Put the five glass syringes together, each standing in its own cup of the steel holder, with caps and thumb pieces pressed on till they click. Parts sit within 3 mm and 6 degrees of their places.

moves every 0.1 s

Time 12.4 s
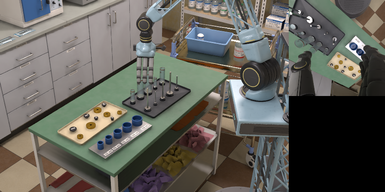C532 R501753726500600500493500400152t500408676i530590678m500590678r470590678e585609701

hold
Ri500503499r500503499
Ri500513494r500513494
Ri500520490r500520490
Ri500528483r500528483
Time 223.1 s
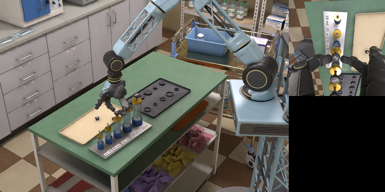C532 R464777666500600500425500566023t500474658i530607671m500521660r470597675e546631692

Rt500494500i500513490m500508500r500517491
Rt500496500i500512491r500516490
Ri500509493r500514490
Ri500507494r500512491
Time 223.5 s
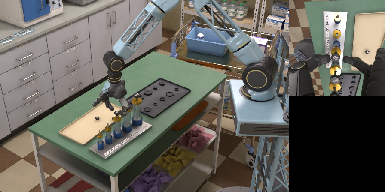C532 R464777666500600500425500566034t500470658i530620661m500527661r470615664e546631692

Ri500504496r500509493
Ri500503497r500505496
Ri500504496
Ri500503497
R500498500t500502500i500504496m500498500
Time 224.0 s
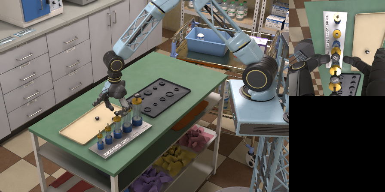C532 R464777666500600500425500566035t500470658i530620661m500528661r470625657e546631692

R499483501
R496471505500501500500t500503499i500504497m500496498r500499501e512490503
R487485518500502500500t500501500i500505496m500498500r500500499e502502510
R477510533500503500500t500503500m500497500e487519516
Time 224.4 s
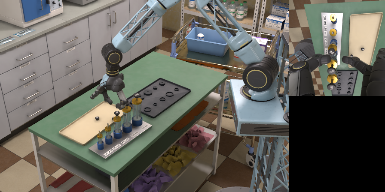C532 R460770671499600500426500567030t500472658i530623658m500525660r470624658e549629694

R470526541500503499500t500501499i500501499m500497499r500499501e480529519
R471528540500503500500t500501500i500501499m500499500r500501499e479532519
R473527538m500499500
R472527539500503501500t500502499i500500499m500496499r500497502
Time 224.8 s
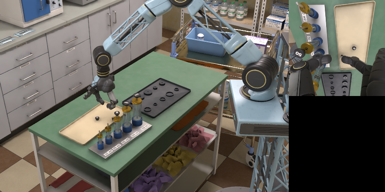C532 R448782688500600499428501570027t500473658i530622659m500523660r470624657e540642702

R471528540501503500500t500501500i500502498m500500501r500501499
R472529538501503501500t500502500i500504496r500501499
R476535533501503501500i500503497m500502501
R480541527500503501500i500505496e483540513
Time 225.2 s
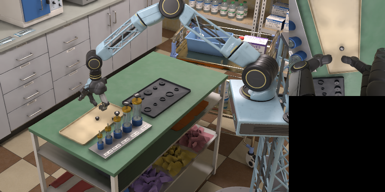C532 R436796704501600500432501573025t500475658i530620661m500523660r470624657e532658708

R487540517500502501500e486534509
R494534508501502501500e490524504
R499518501e495511500
R500506500e499502499
